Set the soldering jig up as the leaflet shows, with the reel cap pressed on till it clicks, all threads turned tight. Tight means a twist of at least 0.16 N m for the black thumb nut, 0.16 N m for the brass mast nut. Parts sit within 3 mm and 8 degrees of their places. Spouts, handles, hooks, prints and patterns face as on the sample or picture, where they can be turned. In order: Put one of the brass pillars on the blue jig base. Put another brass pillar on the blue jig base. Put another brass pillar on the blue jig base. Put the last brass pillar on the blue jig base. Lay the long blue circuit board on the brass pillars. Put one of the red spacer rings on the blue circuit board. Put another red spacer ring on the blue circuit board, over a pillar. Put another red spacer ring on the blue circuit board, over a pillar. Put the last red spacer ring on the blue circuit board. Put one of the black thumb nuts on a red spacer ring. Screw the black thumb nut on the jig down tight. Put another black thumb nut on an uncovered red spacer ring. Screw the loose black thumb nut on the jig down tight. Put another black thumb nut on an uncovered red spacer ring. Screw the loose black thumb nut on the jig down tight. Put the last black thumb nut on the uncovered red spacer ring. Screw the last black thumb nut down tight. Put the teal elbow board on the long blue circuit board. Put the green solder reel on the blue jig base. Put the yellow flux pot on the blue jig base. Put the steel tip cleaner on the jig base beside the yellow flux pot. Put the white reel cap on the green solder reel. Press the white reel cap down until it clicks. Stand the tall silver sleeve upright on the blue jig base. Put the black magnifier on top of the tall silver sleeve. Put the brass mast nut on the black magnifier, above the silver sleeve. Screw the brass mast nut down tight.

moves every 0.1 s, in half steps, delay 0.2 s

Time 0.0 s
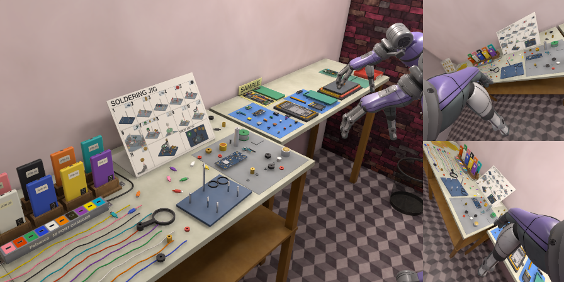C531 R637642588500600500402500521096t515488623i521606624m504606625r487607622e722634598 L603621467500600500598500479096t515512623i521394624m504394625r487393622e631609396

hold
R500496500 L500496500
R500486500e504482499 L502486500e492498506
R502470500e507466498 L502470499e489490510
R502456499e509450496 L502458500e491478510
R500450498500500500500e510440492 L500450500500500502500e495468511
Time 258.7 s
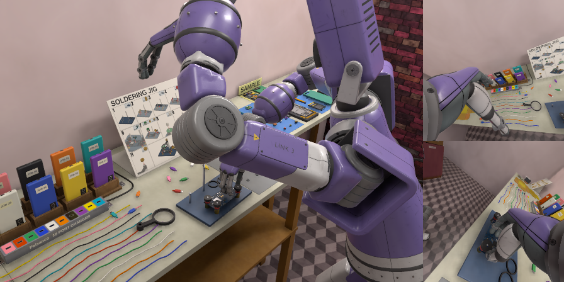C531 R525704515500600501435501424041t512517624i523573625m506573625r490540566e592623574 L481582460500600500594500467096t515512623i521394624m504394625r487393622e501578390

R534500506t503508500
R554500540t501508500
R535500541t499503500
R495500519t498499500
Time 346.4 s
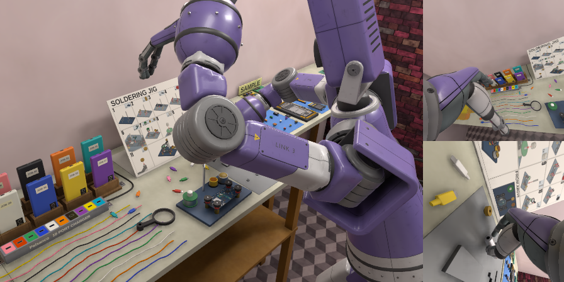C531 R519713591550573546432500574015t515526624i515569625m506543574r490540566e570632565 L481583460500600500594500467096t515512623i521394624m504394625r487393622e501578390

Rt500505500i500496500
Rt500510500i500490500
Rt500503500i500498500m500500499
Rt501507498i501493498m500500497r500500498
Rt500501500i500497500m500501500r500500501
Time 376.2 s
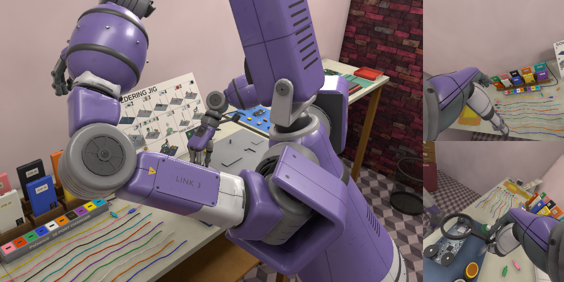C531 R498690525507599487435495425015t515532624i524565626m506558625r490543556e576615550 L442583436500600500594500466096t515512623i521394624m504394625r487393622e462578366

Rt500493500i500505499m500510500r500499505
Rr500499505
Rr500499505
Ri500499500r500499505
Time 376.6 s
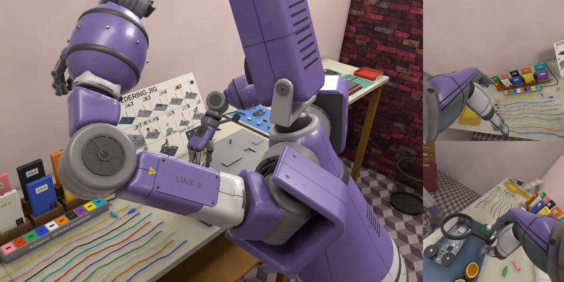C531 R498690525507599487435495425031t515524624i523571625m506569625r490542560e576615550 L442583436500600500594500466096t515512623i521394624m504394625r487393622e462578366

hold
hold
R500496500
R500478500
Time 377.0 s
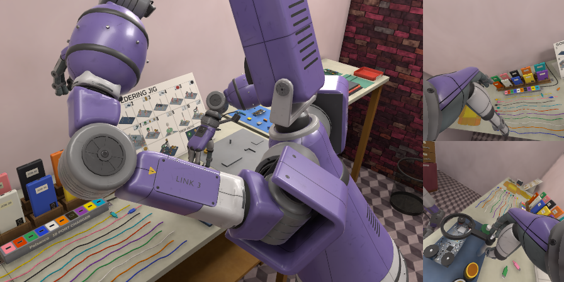C531 R498690525507599487435495425033t515523624i523571625m506571625r490541566e576615550 L442583436500600500594500466096t515512623i521394624m504394625r487393622e462578366

R499460506500502500500t500498500i500502500m500502500
R495448530502510500500
R490452557504520501500
R490480586505528503500
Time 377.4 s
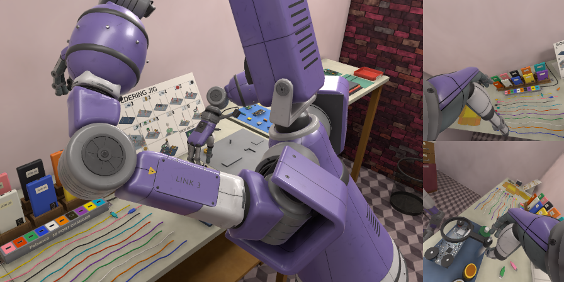C531 R498685526506599487434495425035t515522624i523572625m506572625r490541566e577614550 L442583436500600500594500466096t515512623i521394624m504394625r487393622e462578366

R489510604507532504500
R494532610508532502500
R499540609508532502500
R503546608510532500500e485500505
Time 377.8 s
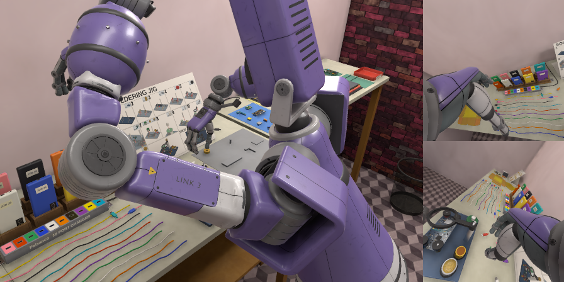C531 R496682544502600490420496440037t515521624i523573625m506573625r490541566e580614549 L442583436500600500594500466096t515512623i521394624m504394625r487393622e462578366

R506548604510532500500
R507546607510532500500
R514554606508532500500
R515550600508530500500
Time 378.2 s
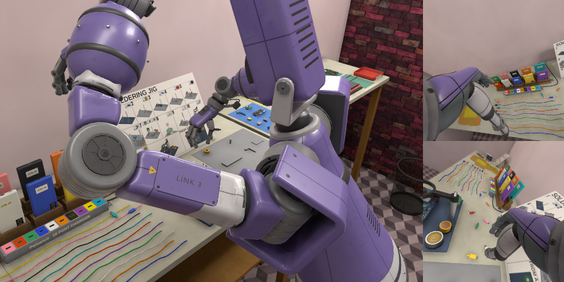C531 R497691566500600496409499459037t515521624i523573625m506573625r490541566e577614550 L442582436500600500594500466096t515512623i521394624m504394625r487393622e463578366

R517550591506528499500
R516542570502522500500
R512534546502514500500
R506520520502506500500
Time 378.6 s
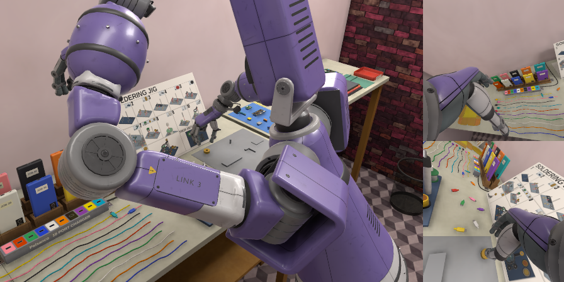C531 R500702586500600500402500479037t515521624i523573625m506573625r490541566e570618550 L442583436500600500594500466096t515512623i521394624m504394625r487393622e462578366

R502508507
hold
hold
R499512496
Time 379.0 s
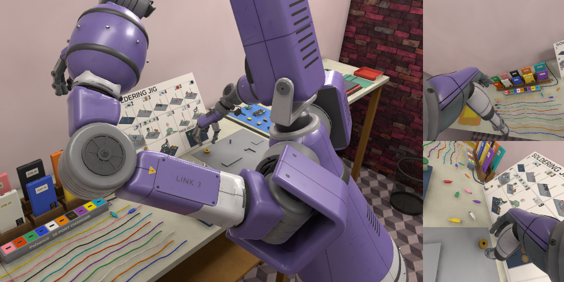C531 R501705590500600500401500483037t515521624i523573625m506573625r490541566e567621550 L442582436500600500594500466096t515512623i521394624m504394625r487393622e462578366

R500524492
R500532490
R499532494t500503500i500498500m500497500e497524495
R499528496t500509500i500492500m500492500e497526495
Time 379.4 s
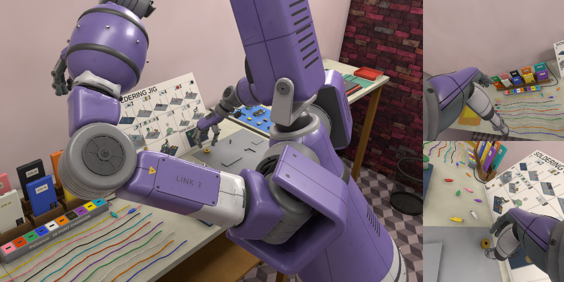C531 R501708589500600500402500483037t515521624i523573625m506573625r490541566e566622550 L442583436500600500594500466096t515512623i521394624m504394625r487393622e462578366

R500524498t500502500i500499500m500499500
R500514500t501506499i500497499m500498499r500500499
Rt500502500i500497500m500496500r500499500
Rt500503500m500496500
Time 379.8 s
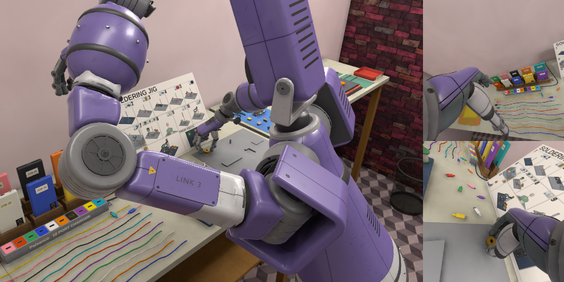C531 R501713589500600500402500483028t515526624i523569625m506569625r490541566e565627549 L442583436500600500594500466096t515512623i521394624m504394625r487393622e462578366

Rt500502501m500496501r500500501
Rt500503500i500495500m500495500
Rt500501500i500499500
Rt500499500m500494500
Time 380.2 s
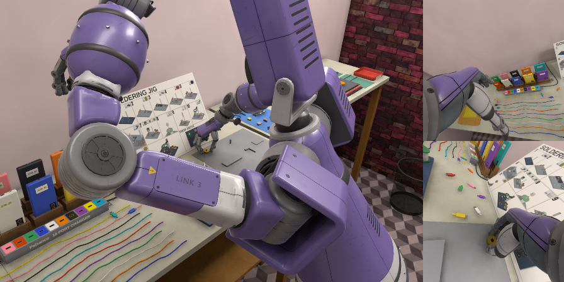C531 R501714589500600500402500483022t515529625i524566626m506565625r490540566e565627549 L442583436500600500594500466096t515512623i521394624m504394625r487393622e462578366

Rt501505499i500498499m500499499r500500499
Rt501510498i500495499m500498499r500500497
R500496500t501509498i500497499m500500499e506504499
R501480496t500508498i499496499m500498499r500500497e518494502
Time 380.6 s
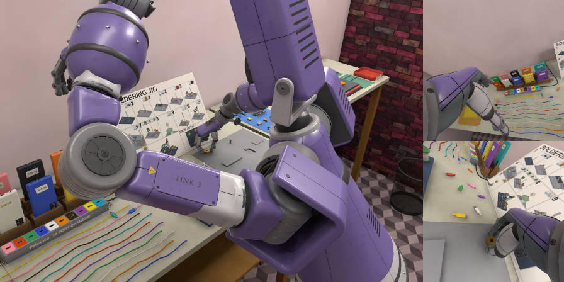C531 R501714589500600500402500483019t515529624i524564625m506561625r490540565e565627549 L442583436500600500594500466096t515512623i521394624m504394625r487393622e462578366

R501462488500496500500i499495499r500500497
R497444460500486500500t501507498r500500497
R496440429500478500500r500500497
R497440411500472500500
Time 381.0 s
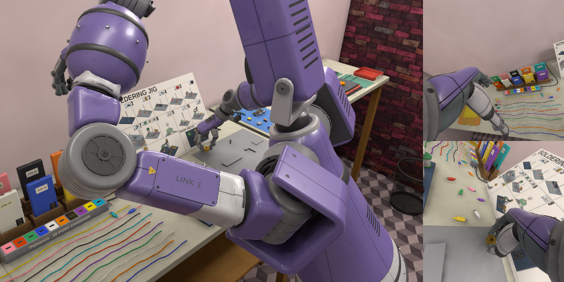C531 R501709587500600500402500481018t515531624i524565626m506562625r490540562e568626549 L442583436500600500594500466096t515512623i521394624m504394625r487393622e462578366

R497440403498470500500t501508498i499494498m500497499r500501497
R495444400498468500500t502509498i499493498
R496446398498468500500t502511497m500496498r500501498
R496446396498468500500r500501498
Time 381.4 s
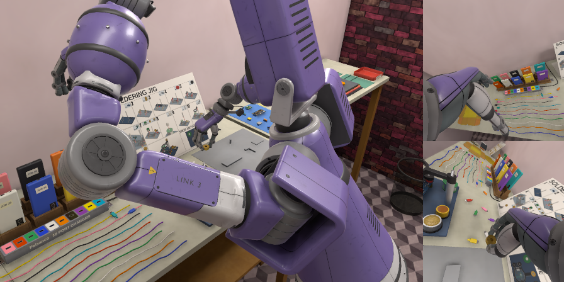C531 R500696569500600500407500462018t515531624i524564626m506562625r490541559e578617549 L442583436500600500594500466096t515512623i521394624m504394625r487393622e462578366

R498448397498468500500
R496450394498468500500r500501499
R496454398498470500500
R498458399498470500500
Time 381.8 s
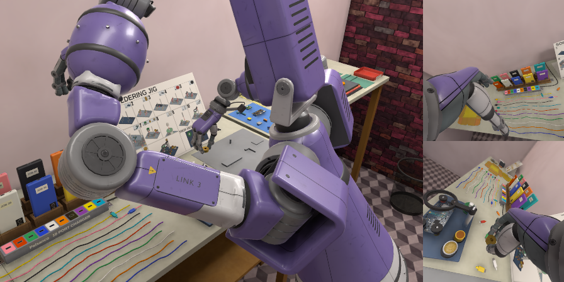C531 R499684545500600501420500440017t515531624i524564626m506561625r490542556e585613548 L442583436500600500594500466096t515512623i521394624m504394625r487393622e462578366

R498466405500470500500
R498488430500478500500t501507498i499495498m500499499
R500508457498486500500
R500512482
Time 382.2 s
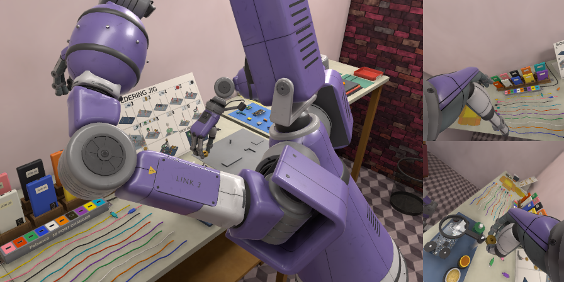C531 R499678527500600501432501426017t515531624i524564626m506561625r490543556e585612548 L442583436500600500594500466096t515512623i521394624m504394625r487393622e462578366

Rm500498500
hold
hold
hold
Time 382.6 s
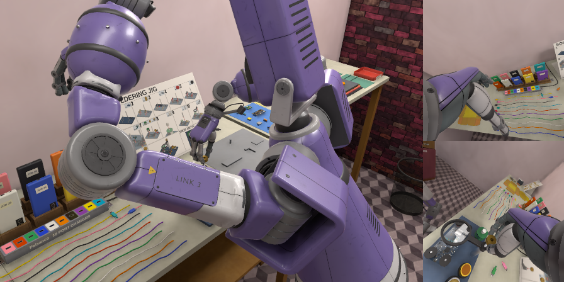C531 R499679524500600500435500424018t515531624i524564625m506562625r490543556e583613548 L442583436500600500594500466096t515512623i521394624m504394625r487393622e462578366

hold
R500500502
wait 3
R500502502
R500506502
R500510502
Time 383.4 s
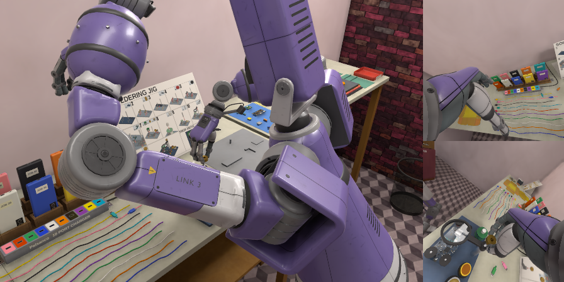C531 R499679524500600500435500424018t515531624i524564625m506562625r490543556e583613548 L442583436500600500594500466096t515512623i521394624m504394625r487393622e462578366

R500510502t502507499i498494499
R500510502
R500510502
R500510500
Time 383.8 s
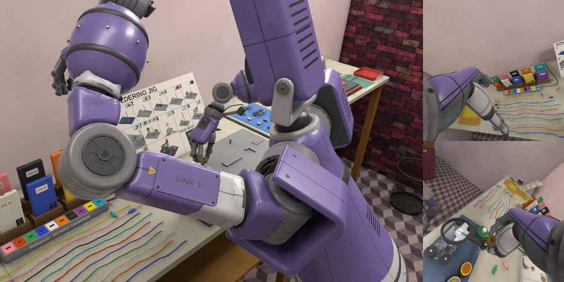C531 R499681524500600500435500424018t515530624i524564625m506562625r490543556e582614549 L442583436500600500594500466096t515512623i521394624m504394625r487393622e462578366

R500510500
R500510500
R500510500
R500508500
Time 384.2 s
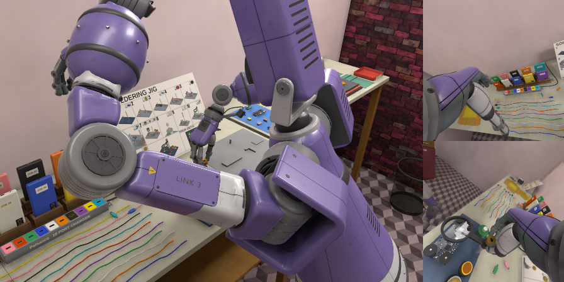C531 R499683524500600500435500424018t515530625i523564626m506561625r490543556e582614549 L442583436500600500594500466096t515512623i521394624m504394625r487393622e462578366

R500504500
hold
Rt501509497i499493498
Rt501510497m500498499
Rt501505499i500496499m500499500
Rt500500501i500500501m500500501
Rt500499500i500501500m500501500
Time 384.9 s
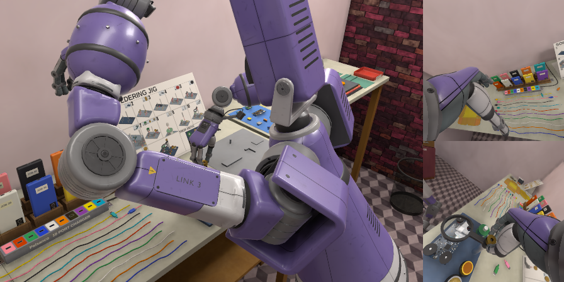C531 R499685524500600500435500424018t515530624i523564626m506561625r490543556e582614549 L442583436500600500594500466096t515512623i521394624m504394625r487393622e462578366

Rt500498500i500502500m500502500
Rt500498499i500502499m500503499
Rt500497500i500503500m500503500
Rt500492500i500508500m500509500r500499504
Ri500506500r500499505
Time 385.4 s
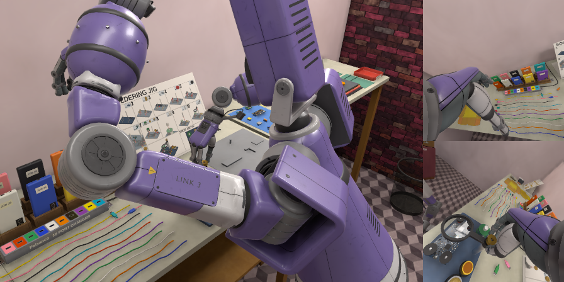C531 R499685524500600500435500424023t515528624i523567626m506564625r490543556e582614549 L442583436500600500594500466096t515512623i521394624m504394625r487393622e462578366

Rm500507500r500499505
Rr500499505
Rr500499505
hold
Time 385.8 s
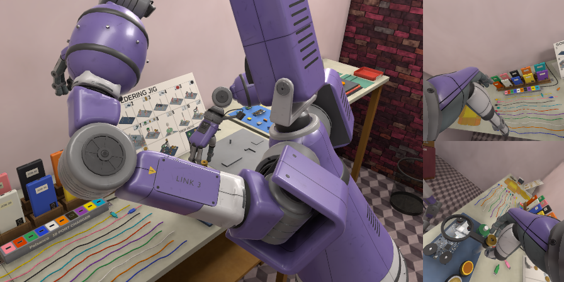C531 R499685524500600500435500424037t515521625i524573626m506572625r490541561e582614549 L442583436500600500594500466096t515512623i521394624m504394625r487393622e462578366

hold
hold
R500490498
R501476496
R506472477t500506500i500494500m500495500
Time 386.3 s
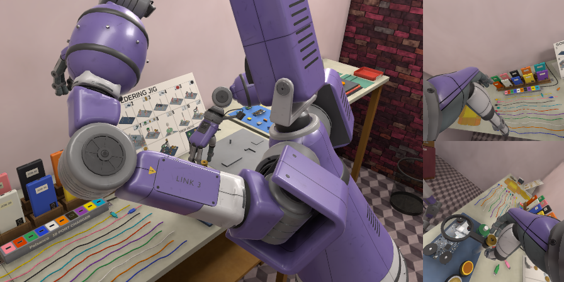C531 R499685524500600500435500424038t515520625i524573626m506573625r490541566e582614549 L442583436500600500594500466096t515512623i521394624m504394625r487393622e462578366

R515482444t500512500i500488500m500489500
R522498417t500512500i500487500m500488500
R521510404t500512500m500488500
R516524407t500504500i500494500m500495500
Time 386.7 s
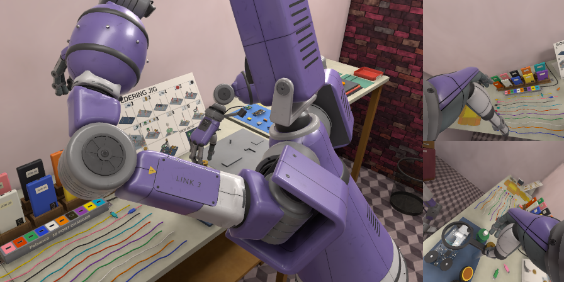C531 R500680519500600500435500424028t515525625i524568626m506569625r490541566e584613548 L442583436500600500594500466096t515512623i521394624m504394625r487393622e462578366

R511540418t500504500m500496500
R506546442t500503499i500496499m500498499
R503544470t500502500i500499500m500499500
R500532492
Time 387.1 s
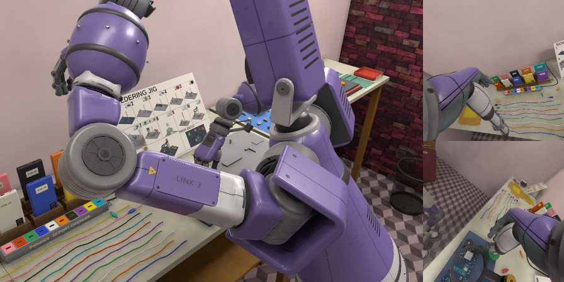C531 R504685501500600500435501424009t515535625i524558626m506558625r490541566e582615549 L442583436500600500594500466096t515512623i521394624m504394625r487393622e462578366

R500516500
hold
hold
hold
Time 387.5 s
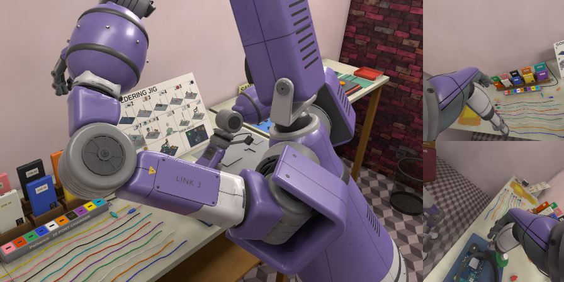C531 R504692497500600500435500424006t515537625i524557626m506558625r490541566e579618549 L442583436500600500594500466096t515512623i521394624m504394625r487393622e462578366

R504500507
R508500510
R511500513
R510500511
R509500506
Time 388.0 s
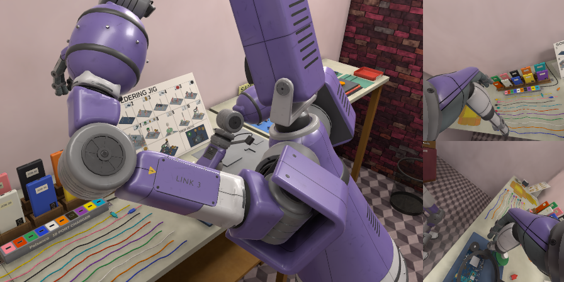C531 R505692498500600500435500424006t515537625i524557626m506558625r490541566e580617549 L442583436500600500594500466096t515512623i521394624m504394625r487393622e462578366

R506498501
R500494498
R495490495
R495482495
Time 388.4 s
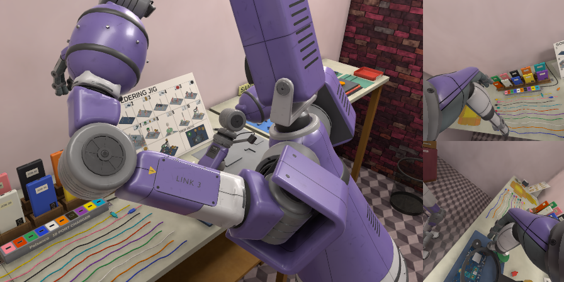C531 R506691499500600500435500424006t515537625i524557626m506558625r490541566e582616548 L442583436500600500594500466096t515512623i521394624m504394625r487393622e462578366

R499474496
R500468498
R500470500
R500482500
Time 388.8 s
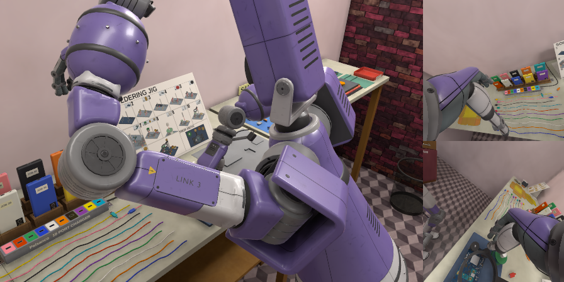C531 R506688498500600500435500424006t515537625i524557626m506558625r490541566e582615548 L442583436500600500594500466096t515512623i521394624m504394625r487393622e462578366

hold
hold
hold
R496490516t500495500i500505500m500505500
R489480536t500489500i500510500m500510500
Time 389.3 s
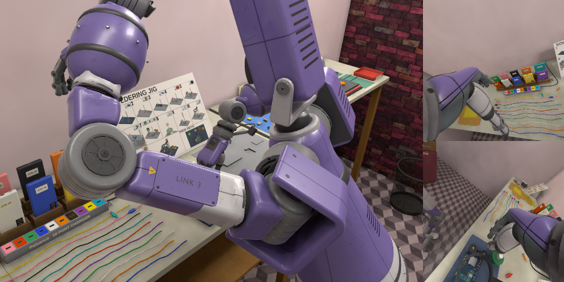C531 R506684498500600500435500424006t515537625i524557626m506558625r490541566e583614548 L442583436500600500594500466096t515512623i521394624m504394625r487393622e462578366

R482476568t500484500i500515500m500515500
R474480590
R471488602
R473498596
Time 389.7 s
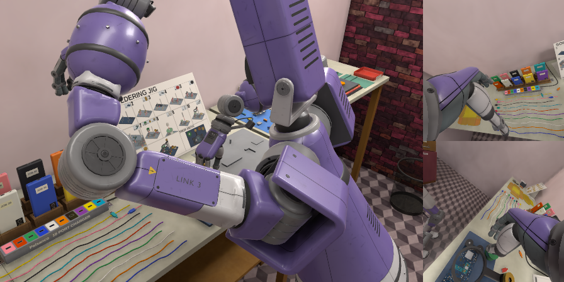C531 R504681505500600500435500424024t515528625i524566626m506567625r490541566e585613548 L442583436500600500594500466096t515512623i521394624m504394625r487393622e462578366

R484520560
R494534525
R501528502
R500512500
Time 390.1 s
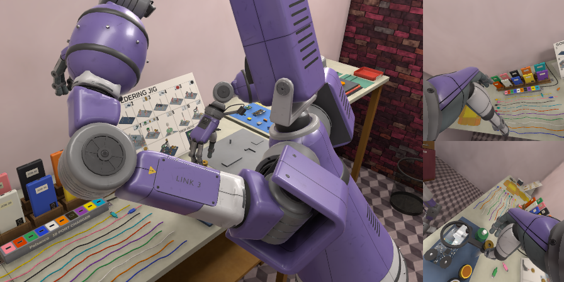C531 R499680524500600499435500424038t515520625i524573626m506573625r490541566e583613548 L442583436500600500594500466096t515512623i521394624m504394625r487393622e462578366

hold
hold
hold
hold
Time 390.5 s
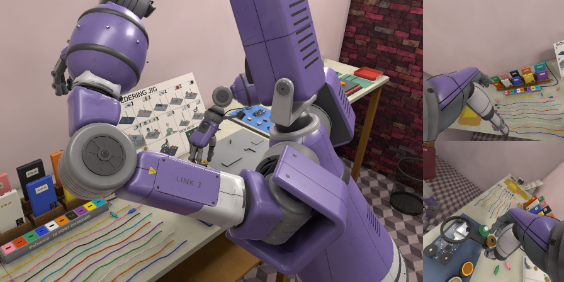C531 R499684524500600500435500424038t515520625i524573626m506573625r490541566e582614549 L442583436500600500594500466096t515512623i521394624m504394625r487393622e462578366

R500498500
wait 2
R504500499500498502500
R531502501
R551502502500500500500
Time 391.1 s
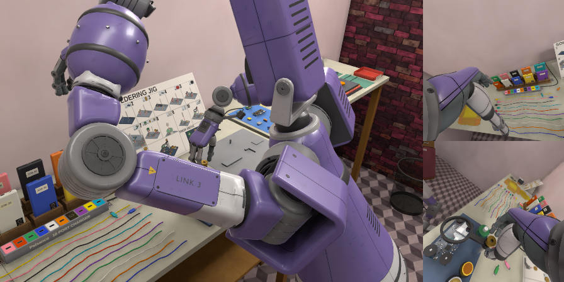C531 R499684524500600500435500424038t515520625i524573626m506573625r490541566e582614549 L442583436500600500594500466096t515512623i521394624m504394625r487393622e462578366

R530502503
R494500507
R469500519m500494499
R460500531m500493499
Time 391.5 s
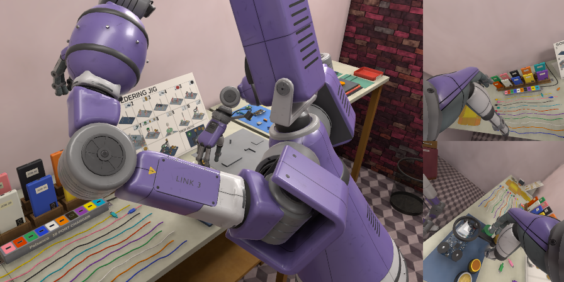C531 R505684524499600500436500423041t515520625i524573626m506578626r490541566e587611547 L442582436500600501594500466096t515512623i521394624m504394625r487393622e462578366

R471500534m499493498
R479500528i499498499
R472500487i499495499m500501500
R462500446i499493499
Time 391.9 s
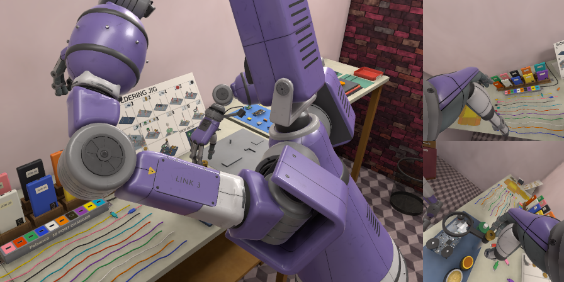C531 R499684528500600499436500423040t515520625i525578626m506572625r490541566e582614549 L442583436500600500594500466096t515512623i521394624m504394625r487393622e462578366

R480500448i500497500
R508500477i500499500
R525500490i500501500
R527500484t504503500
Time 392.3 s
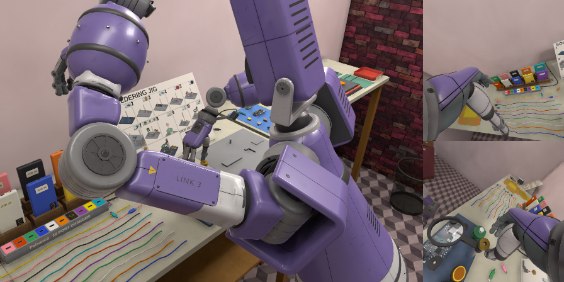C531 R493684523500600500436500423039t513518625i523572625m506573625r490541566e577617549 L442583436500600500594500466096t515512623i521394624m504394625r487393622e462578366

R518500476
R514500477t505506499
R534500506t504508499
R554502540t502509499
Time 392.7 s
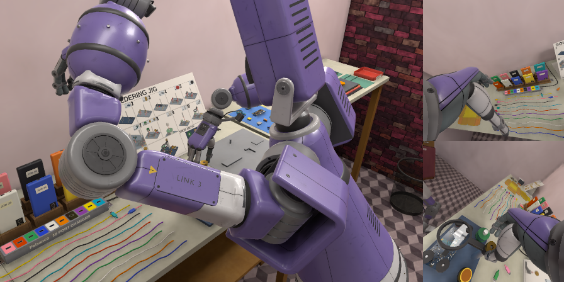C531 R498684520500600500436500424043t513515625i523573625m506573625r490541566e581615549 L442582436500600500594500466096t515512623i521394624m504394625r487393622e462578366

R535502541t500504500
R499502522t499499500
R468500521t498497500
R460500531m499495499
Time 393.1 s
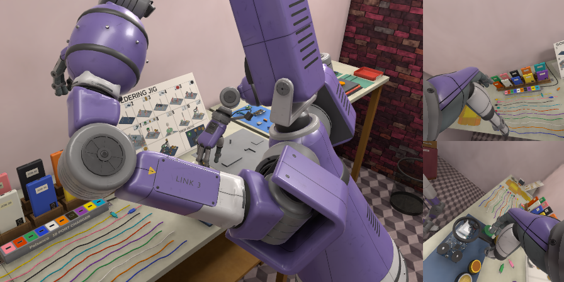C531 R505684524499600500436499423037t517523624i523573625m507577626r490541566e587611547 L442582436500600501594500466096t515512623i521394624m504394625r487393622e462578366

R469500536m499494499
R479500528
R473500485m500501500
R464500444i500494499m500501500
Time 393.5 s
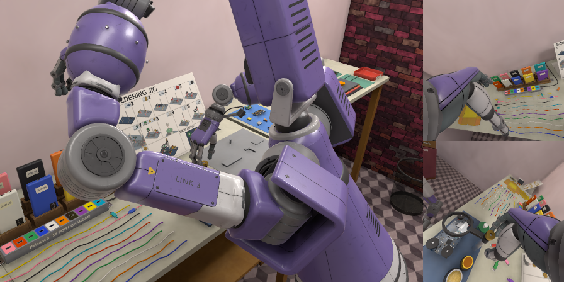C531 R498684529500600500436500423040t515520624i524578626m506572625r490541566e581615549 L442583436500600500594500466096t515512623i521394624m504394625r487393622e462578366

R480500448
R506500477i500499500
R525500490i500501500
R527500484t504503500
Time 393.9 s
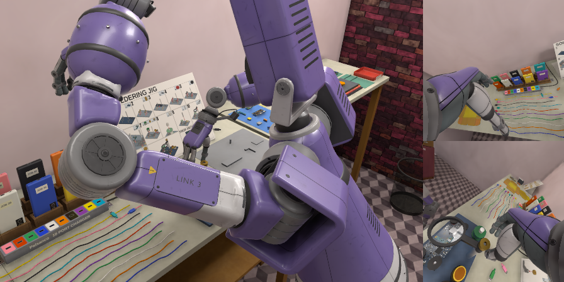C531 R494685522500600500436500423039t513518624i524572625m506573625r490541566e578617549 L442583436500600500594500466096t515512623i521394624m504394625r487393622e462578366

R518500476t505504500
R512500476t505506500
R534500506t504508500
R554502540t502509500
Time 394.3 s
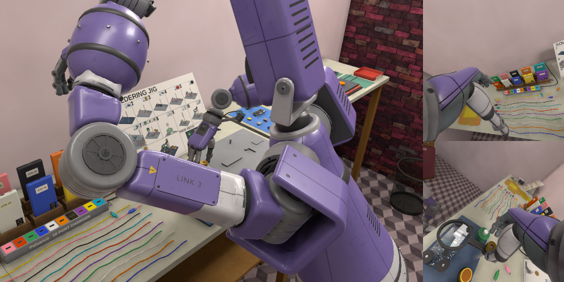C531 R498685520500600500436500424043t513515624i524573625m506573625r490541566e581615549 L442582436500600500594500466096t515512623i521394624m504394625r487393622e462578366

R536502539t500503500
R497502522t498499500
R468500521t498497500
R460500531
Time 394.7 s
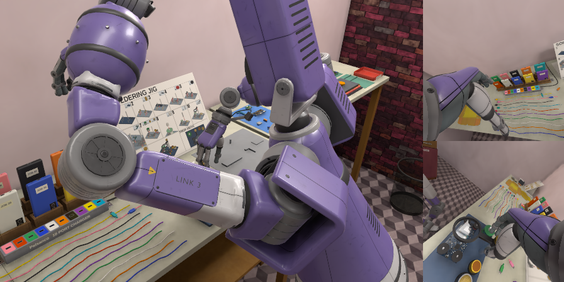C531 R505685524499600500436499423037t517523624i524573625m507577626r490541566e587611547 L442582436500600501594500466096t515512623i521394624m504394625r487393622e462578366

R471500536m500494499
R481500528m500497499
R473500485i499495500m500499500
R460502443i499493500m500501500e466516506
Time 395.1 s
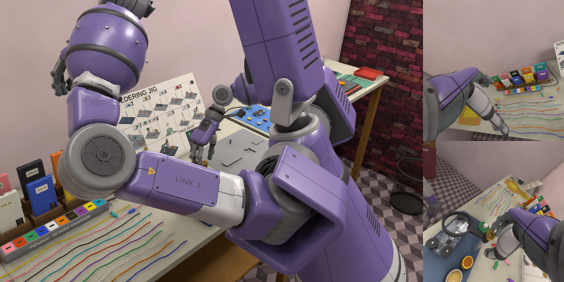C531 R499685528500600500436499423040t515521624i525578625m506573625r490541566e582615549 L442583436500600500594500466096t515512623i521394624m504394625r487393622e462578366

R468500445e468510505
Ri500499500
Ri500501500
R502500499
